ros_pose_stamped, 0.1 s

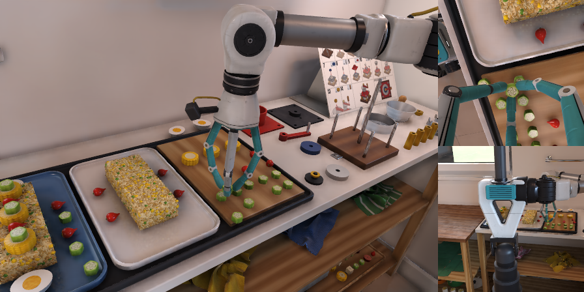R 467 -222 58, -1 0 -100, 64 -77 -1, 16, tips 0 -13 200, 14 7 200, -12 8 200. Camera 112 162 458, 61 -60 -51, -66 -75 9
pose: {position: {x: 0.4668, y: -0.2222, z: 0.0579}, orientation: {x: -0.940, y: -0.341, z: 0.003, w: 0.003}}
gripper: {position: 0.0161}
thumb: {thumb_x: 0.0000, thumb_y: -0.0132, thumb_z: 0.1997}
index: {index_x: 0.0137, index_y: 0.0075, index_z: 0.1997}
middle: {middle_x: -0.0124, middle_y: 0.0076, middle_z: 0.1998}

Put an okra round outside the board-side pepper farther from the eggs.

pose: {position: {x: 0.4960, y: -0.1632, z: 0.0416}, orientation: {x: -0.931, y: -0.365, z: 0.001, w: -0.001}}
gripper: {position: 0.0011}
thumb: {thumb_x: 0.0000, thumb_y: -0.0109, thumb_z: 0.1989}
index: {index_x: 0.0096, index_y: 0.0048, index_z: 0.1986}
middle: {middle_x: -0.0086, middle_y: 0.0055, middle_z: 0.1987}
